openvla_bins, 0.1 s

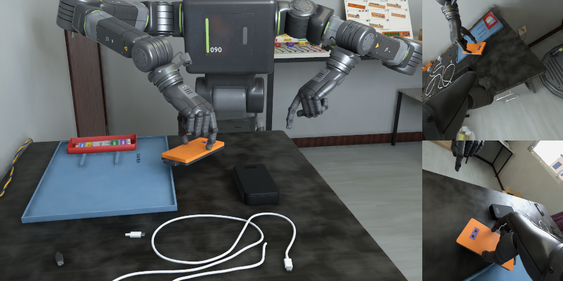R -31 3 1003, 2 94 35, 84 17 -51, 34, tips 15 12 125, 15 77 125, 6 45 63, -10 42 56, -22 42 51. L 258 -46 1090, 12 92 37, 95 -21 21, 0, tips 33 -77 94, 29 -110 121, 6 -41 64, -10 -37 59, -22 -37 55. Base. Camera 1161, -1 -94 -35

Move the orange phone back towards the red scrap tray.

118 131 119 128 140 132 51 128 128 128 128 128 128 128 128 128 128 128 128 128 128 128 128 128 128 128 128 128 0 128 128 128 128 128 128 128 128 128 128 128 128 128 128 128 128 128 128
